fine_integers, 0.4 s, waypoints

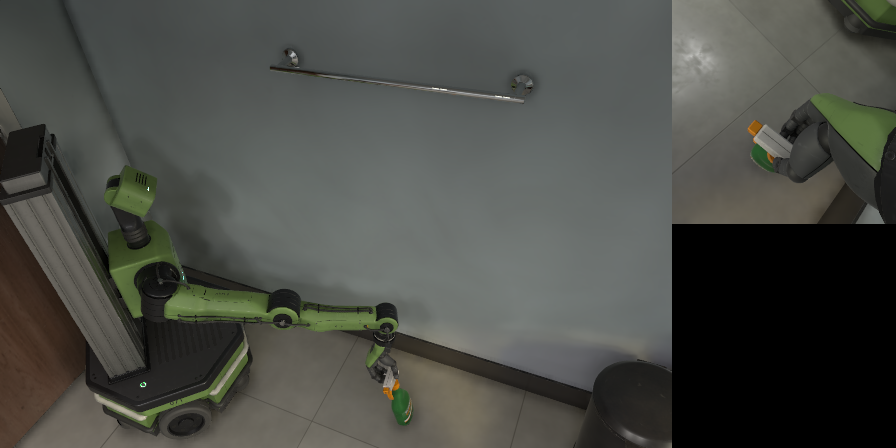R 632 -425 213, 39 -36 -85, -77 38 -52, 22, tips 15 34 123, 22 71 125, 4 70 125, -13 66 121. Camera 299 -1367 1684, 18 74 -65, 94 -32 -11
63233,-42530,21336,-14640,24770,-7933,2177,1498,3361,12255,2177,7104,12478,434,6973,12539,-1250,6595,12145

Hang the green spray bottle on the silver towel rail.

63462,-42567,25396,-14576,24663,-8149,493,2016,6809,10484,1977,4604,11678,434,5073,11839,-1217,6021,11974
